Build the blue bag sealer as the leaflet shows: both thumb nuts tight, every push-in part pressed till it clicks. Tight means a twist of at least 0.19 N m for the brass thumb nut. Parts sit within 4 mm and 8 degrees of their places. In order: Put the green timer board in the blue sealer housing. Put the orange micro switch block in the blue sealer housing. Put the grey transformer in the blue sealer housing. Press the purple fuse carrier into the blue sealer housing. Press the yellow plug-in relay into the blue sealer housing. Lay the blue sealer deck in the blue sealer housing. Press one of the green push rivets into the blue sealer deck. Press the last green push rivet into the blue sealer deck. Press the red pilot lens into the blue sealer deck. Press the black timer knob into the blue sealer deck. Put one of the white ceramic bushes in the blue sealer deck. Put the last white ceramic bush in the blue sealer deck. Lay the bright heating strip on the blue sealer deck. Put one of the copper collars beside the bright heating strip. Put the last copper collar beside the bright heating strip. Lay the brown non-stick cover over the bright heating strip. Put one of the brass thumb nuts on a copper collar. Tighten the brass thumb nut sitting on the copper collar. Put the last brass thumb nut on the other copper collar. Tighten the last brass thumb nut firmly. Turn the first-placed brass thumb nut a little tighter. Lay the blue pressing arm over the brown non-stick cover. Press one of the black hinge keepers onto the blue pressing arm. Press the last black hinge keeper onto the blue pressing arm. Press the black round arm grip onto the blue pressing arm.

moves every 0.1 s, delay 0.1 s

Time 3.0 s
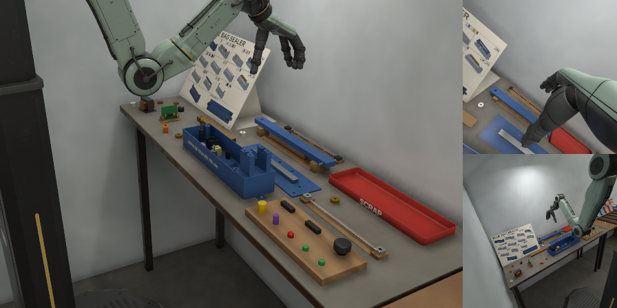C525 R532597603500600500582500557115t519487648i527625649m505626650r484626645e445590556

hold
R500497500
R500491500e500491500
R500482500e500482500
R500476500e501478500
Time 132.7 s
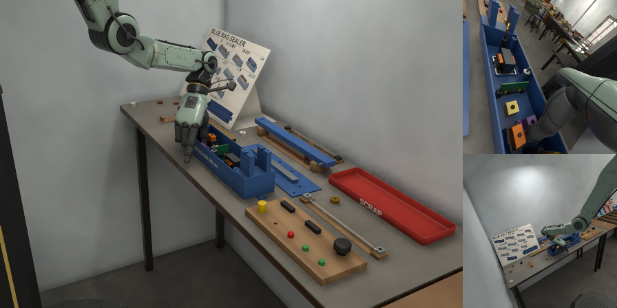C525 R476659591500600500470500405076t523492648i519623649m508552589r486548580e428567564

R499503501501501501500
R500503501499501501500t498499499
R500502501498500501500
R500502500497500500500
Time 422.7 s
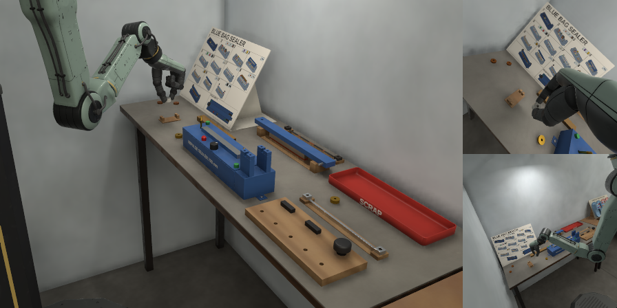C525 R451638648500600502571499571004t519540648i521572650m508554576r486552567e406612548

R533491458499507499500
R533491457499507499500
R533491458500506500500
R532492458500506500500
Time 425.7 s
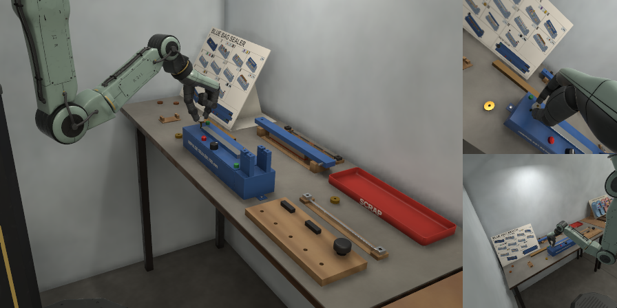C525 R479640612501600500582499557004t520540648i521572650m508554576r486552567e400613532

R500510500
R500510500
R500509500
R500506500
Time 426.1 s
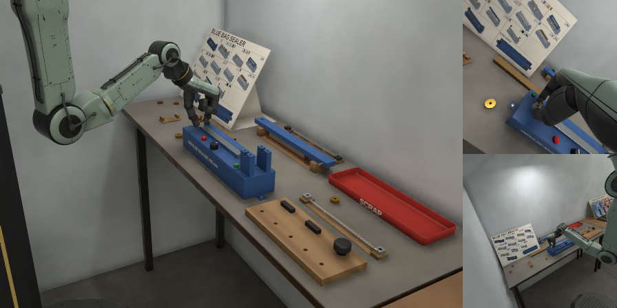C525 R479644612501600500582499557004t520540648i521572650m508554576r486552567e399613531

hold
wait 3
Rt501507498i501493498
Rt500501500i500499500
Rt500499500i500501500
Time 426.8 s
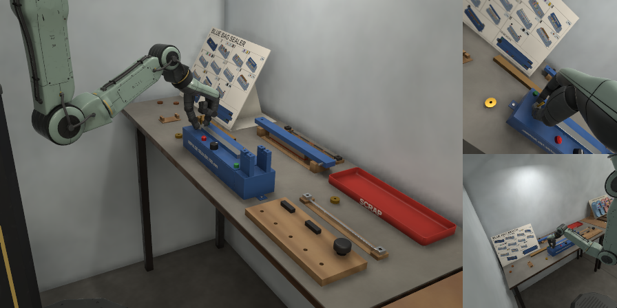C525 R479646612501600500582499557004t520540648i521573650m508554576r486552567e399613531

Rt500499500
Rt500499500i500501500
Rt500499500
Rt500495500i499504500
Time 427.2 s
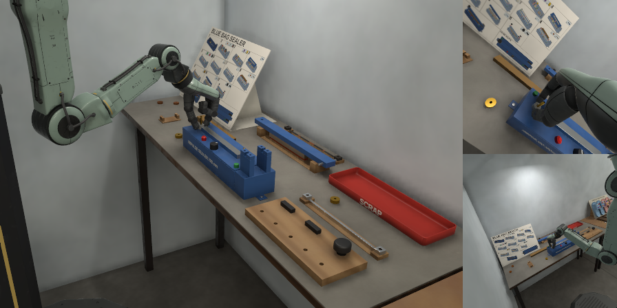C525 R479646612502600500582498557007t520539648i521575650m508554576r486552567e399613531

hold
Rt500495500
hold
R500493500
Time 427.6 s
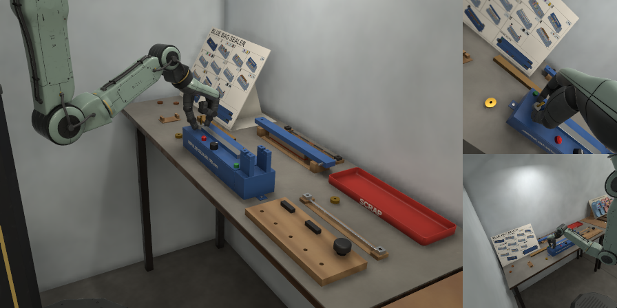C525 R479646612501600500582499557013t519534648i520578650m508554576r486552567e399613531

R500481500t501499500i500499500
R500476500i500500499m500501504r500498505
R500481500t500500501i500501500m500498508r500499506
R500489500m500496508r500499506
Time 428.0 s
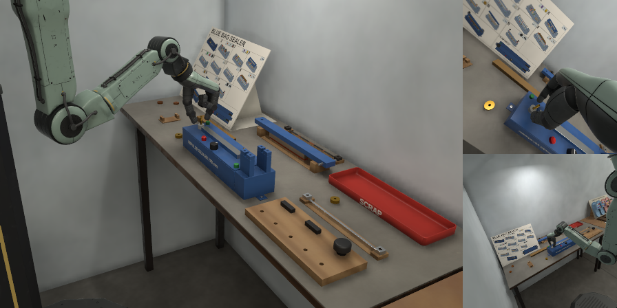C525 R479639612502600501582498557014t520533648i520578650m508554576r486552568e400613532

Rm500499507r501499506
Rm500502504r501499505
Rm500502504r501498505
Rr500499503
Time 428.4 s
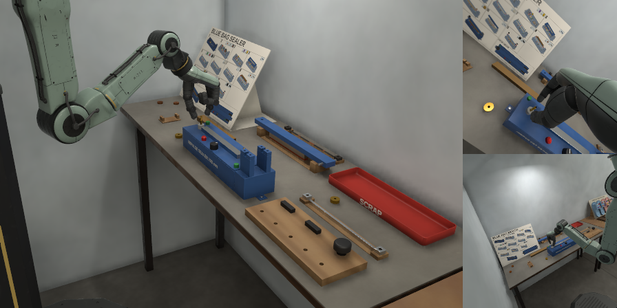C525 R479637612502600501582498557014t520533649i520580650m508553586r487550577e401613533

Rt500498500i500502501
Rt500489501i499513502
Rt499473502i498529502m499500501
Rt500465500i499537498
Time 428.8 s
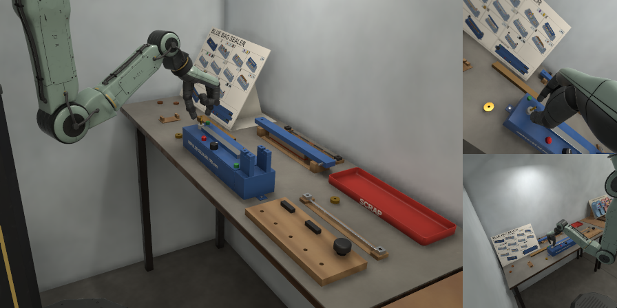C525 R479637612501600500582499557019t520530649i520583651m508553588r487549579e401613533

Rt500467497i500531496m500499501
Rt501478496i501518496
hold
Rt500495499
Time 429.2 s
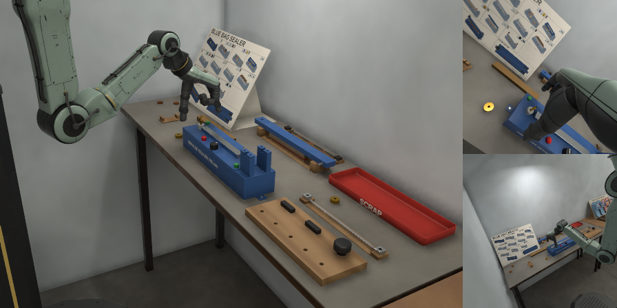C525 R479637612502600500582498557077t519492648i519623649m508552589r487549579e401613533

hold
R505499494t500508501i500493501
R518496477t500512501i500489501
R529494463500501500500t500514501i500487501
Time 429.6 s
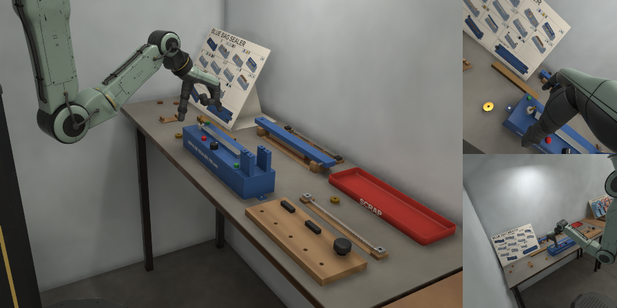C525 R480636611502600500582498557080t520489648i520623649m508552589r487549579e401613533

R533493459t500512500i500489500
R534493459500501500500t500511500i500490500
R534493460499501500500t500510498i500489497
R533493460t500510493i500489492
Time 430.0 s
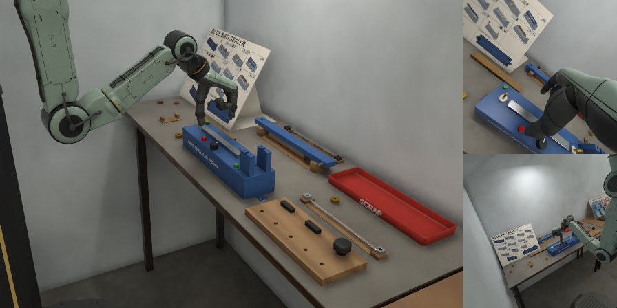C525 R494634593501600501583498556056t520505649i520607650m508552589r487549579e403613534

R533493459499502500500t501512484i501489486
R533493459t502510482i502491484
R533493459t502508487i502491489
R532494460499501500500t501507494i502491494
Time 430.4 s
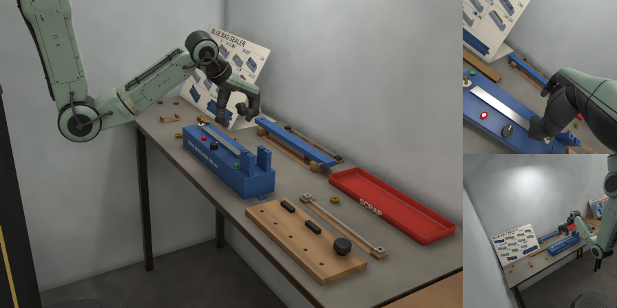C525 R508630575501600501584499554033t521520634i521592636m508552589r487549579e411613536

R533494460499502500500t500509499i501490499
R533496459t500509500i501490500
R533498459i500495500
R533500459499501499500t500504500i500496500
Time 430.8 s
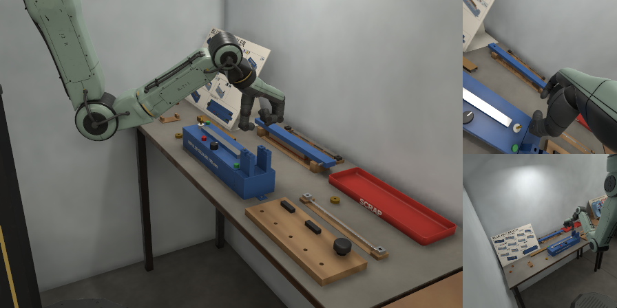C525 R523628557500600501585500553017t522530629i523580631m508552589r487549579e424611534

R532502460499502499500t500500499i500499500
R531506461t501498499i501496499m500500499r500500499
R531513461500501500500t500498500i500499500m500500501r500500501
R531518462500501500500t500503500
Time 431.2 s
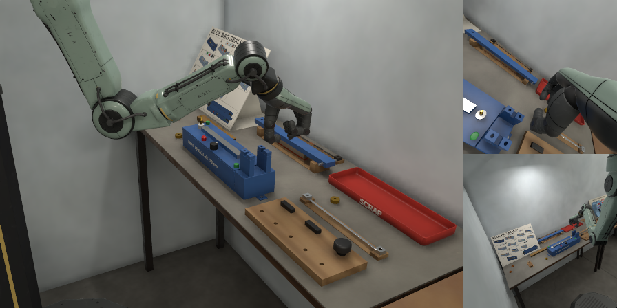C525 R538629539500600500585500552013t522533628i523577631m508552589r487549579e436607529

R530520463499502499500t500504500m500500501r500500501
R529522463t500501499i500499499
R529522463t501503498i501495498m500500497r500500497
R529522464499501499500t500501500i500501500m500501500r500500499
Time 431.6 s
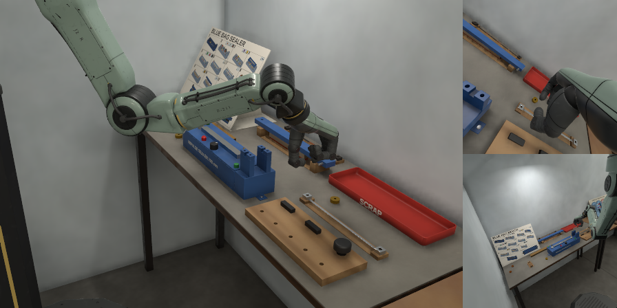C525 R551638523500600500586500551010t522535628i523576631m508552590r487549580e447601522

R528521466499502499500t500502500i500499500m500500499
R526520468t499500501i499503501m500500501r500500501
R522521473r500500501
R518523479499501499500
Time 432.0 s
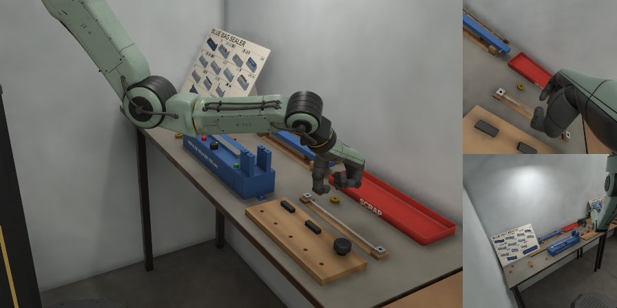C525 R564648507499600500587500549008t522537628i524575630m508552589r487549579e459593514

R510522489
R503517498
R500509501
hold
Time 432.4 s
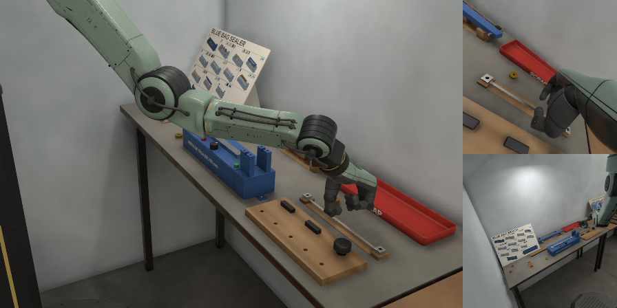C525 R569657501499600500587500549009t522536628i523576630m508552589r487549580e465587510

R500500501500500500500
hold
hold
hold
